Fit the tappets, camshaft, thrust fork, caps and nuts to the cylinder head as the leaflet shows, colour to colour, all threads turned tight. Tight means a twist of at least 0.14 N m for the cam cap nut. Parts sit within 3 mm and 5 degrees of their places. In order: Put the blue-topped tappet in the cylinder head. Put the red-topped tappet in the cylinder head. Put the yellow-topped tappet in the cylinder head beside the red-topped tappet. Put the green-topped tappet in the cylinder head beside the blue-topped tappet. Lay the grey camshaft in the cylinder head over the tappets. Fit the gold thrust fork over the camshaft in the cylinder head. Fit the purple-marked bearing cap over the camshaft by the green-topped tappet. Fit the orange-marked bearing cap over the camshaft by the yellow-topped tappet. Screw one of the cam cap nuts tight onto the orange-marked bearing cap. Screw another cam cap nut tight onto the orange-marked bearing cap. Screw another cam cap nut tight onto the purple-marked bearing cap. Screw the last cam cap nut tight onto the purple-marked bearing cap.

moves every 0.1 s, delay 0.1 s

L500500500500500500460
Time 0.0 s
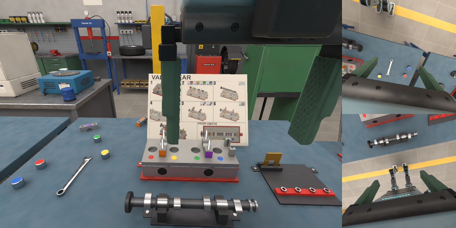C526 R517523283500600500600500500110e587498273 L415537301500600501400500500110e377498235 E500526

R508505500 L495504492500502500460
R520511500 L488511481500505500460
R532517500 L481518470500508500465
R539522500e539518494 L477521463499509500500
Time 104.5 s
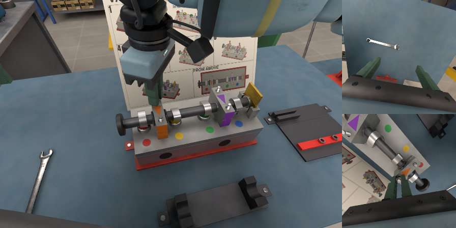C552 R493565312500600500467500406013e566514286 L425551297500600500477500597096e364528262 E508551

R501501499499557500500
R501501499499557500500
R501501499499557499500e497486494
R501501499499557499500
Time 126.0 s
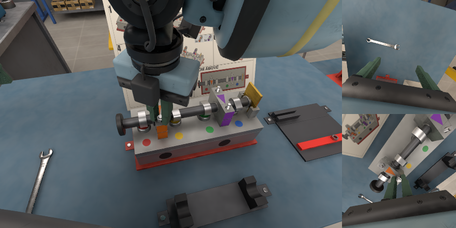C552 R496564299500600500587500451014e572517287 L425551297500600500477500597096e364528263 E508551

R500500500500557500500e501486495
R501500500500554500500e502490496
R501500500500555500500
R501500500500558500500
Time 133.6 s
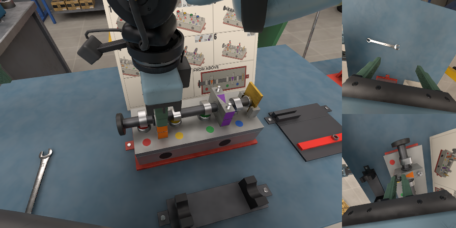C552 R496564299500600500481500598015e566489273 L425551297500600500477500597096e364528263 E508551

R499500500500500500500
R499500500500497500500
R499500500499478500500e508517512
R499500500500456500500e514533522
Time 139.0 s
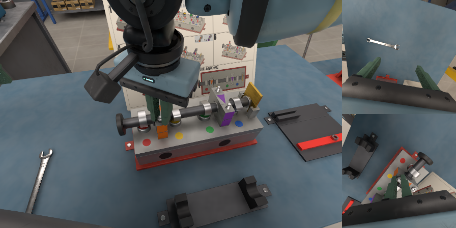C552 R496564299500600501414500551013e571502281 L425551297500600500477500597096e364528263 E508551

R501502500500558500500
R501502500500553499500e493482489
R501502500500533499500
R501502500500512499500
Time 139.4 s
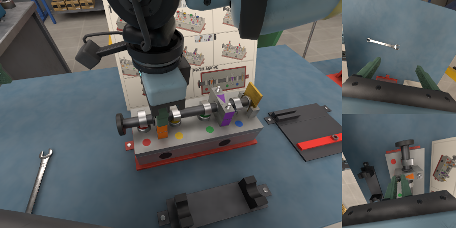C552 R496564299500600500476500597013e568495277 L425551297500600500477500597096e364528263 E508551

hold
hold
R501502500500500500510
R501502500500500500509
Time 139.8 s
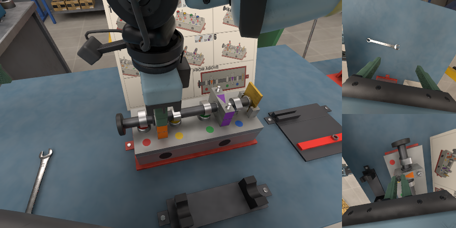C552 R496564299500600500481500598014e568493276 L425551297500600500477500597096e364528263 E508551

hold
hold
R500501500500495500500
R500501500500476500500
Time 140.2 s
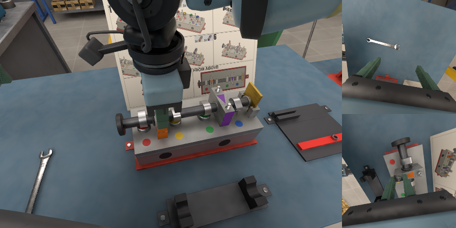C552 R496565299500600500480500598022e568493276 L425551297500600500477500597096e364528263 E508551

R500501500500455500500
R500500500500445500500
R499500500500444500500
R499500500500444500500
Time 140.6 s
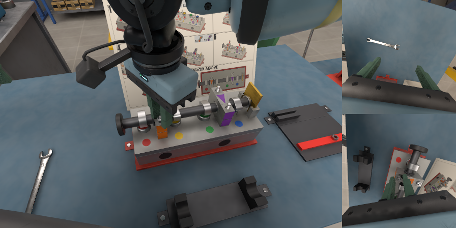C552 R496565299500600500425500566022e570499279 L425551297500600500477500597096e364528262 E508551

R500500500500444500500e503514507
R500500500500444500500
R500500500500443500500
R500500500500443500500
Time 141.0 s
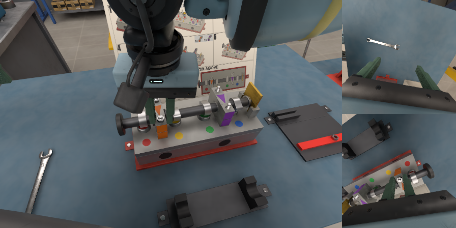C552 R496565299500600500401500489022e571505282 L425551297500600500477500597096e364528263 E508551

R500500500500448500500
R499500500500467500500
hold
R500500500500498500500
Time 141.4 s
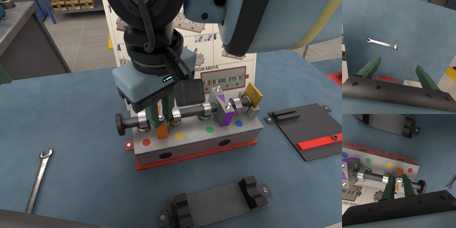C552 R496565299500600500425500434022e572511285 L425551297500600500477500597096e364528263 E508551

hold
hold
R500501500500500500479
hold
hold
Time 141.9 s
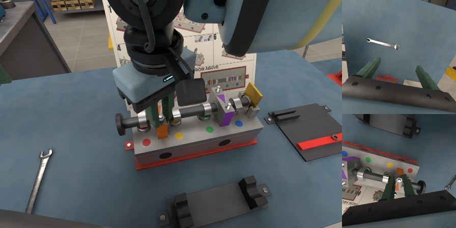C552 R496565299500600500425500434018e572511285 L425551297500600500477500597096e364528263 E508551

hold
R500500500500504500500
R500500500500521500500e499492497
R500500501500539500500
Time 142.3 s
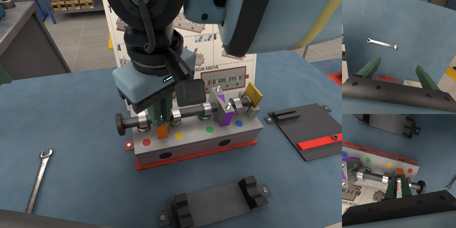C552 R496565299500600500425500434013e572511285 L425551297500600500477500597096e364528263 E508551

R500500501500548500500
R500500501500550500500
R501500501500550500500e498485493
R501501501500547500500
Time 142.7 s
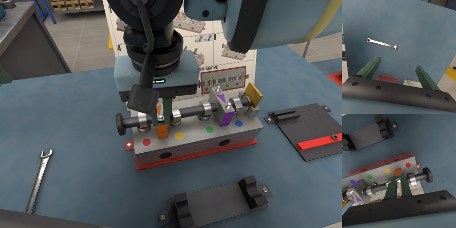C552 R496565299500600500400500494013e571506283 L425551297500600500477500597096e364528263 E508551

R501501501500530500500
R501501501500512500500
hold
hold
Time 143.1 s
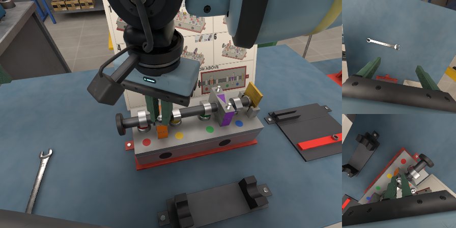C552 R496565299500600500407500537013e571502281 L425551297500600500477500597096e364528263 E508551

R501501500500501499510
hold
hold
hold
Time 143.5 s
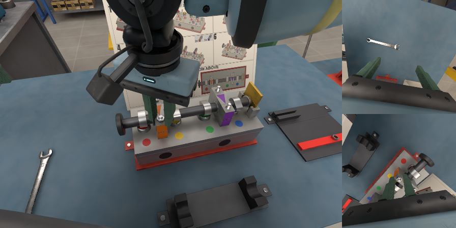C552 R496565299500600500408500538023e570502281 L425551297500600500477500597096e364528263 E508551

R500498500
R502484500500499500500
R506471501500495500500
R524474501500483500500
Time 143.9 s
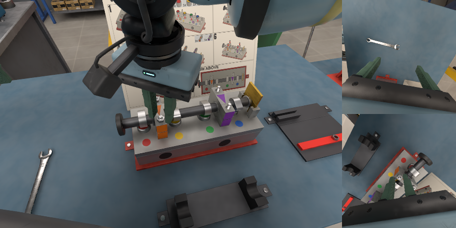C552 R497560299500600500407500537023e571501280 L425551297500600500477500597096e364528262 E508551

R542487502500470500500
R553498503500463500500
R555504503500461500500
R554506502500461500500e548518488
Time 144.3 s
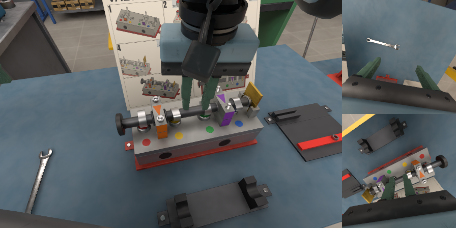C552 R515555300500600500400500493023e585503278 L425551297500600500477500597096e364528262 E508551

R554506502500461499500e545518485
R554506503500460499500e544519482
R555506503500460500500e542521479
R555506503500460500500e540521476
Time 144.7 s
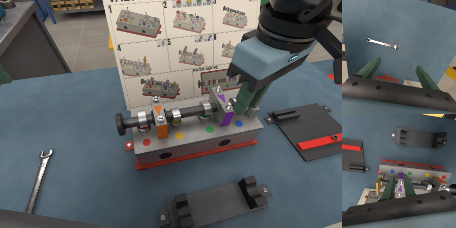C552 R536558301500600500416500445023e606512272 L425551297500600500477500597096e364528263 E508551

R555506503500461499500e537520474
R554505503500461499500e533518473
R554506503500460499500e530519472
R554506503500460499500e527517471
